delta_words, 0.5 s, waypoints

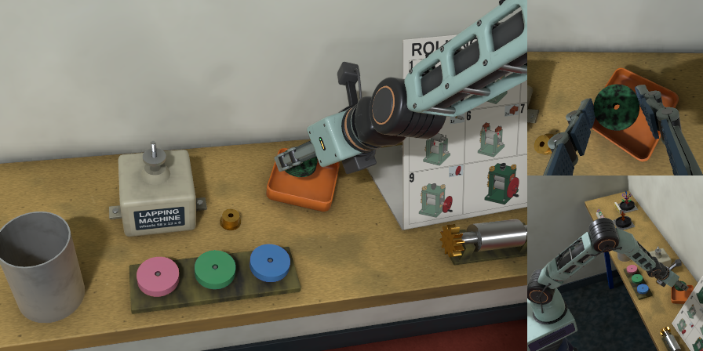R 111 615 667, -31 79 53, 86 0 50, 56. Base. Camera 697, 5 71 71, 100 -8 0

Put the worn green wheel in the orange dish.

R right 17 down 13 away 4 cw 1 close 10 B500500500
